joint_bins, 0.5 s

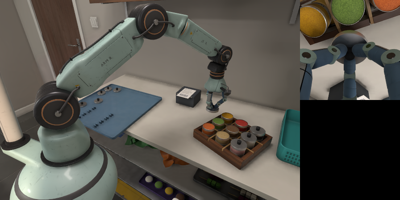R joints 38 48 70 5 57 -141, 487 -387 126, 1 0 -100, -19 98 0, 10, tips 0 -13 145, 11 6 145, -12 6 145. Torso joints 307. Base. Camera -316 -475 605, 77 41 -49, 44 -90 -6

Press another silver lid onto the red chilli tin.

155 179 32 129 176 104 0 128 130 126 125 126 126 131 126 125 128 128 128 128
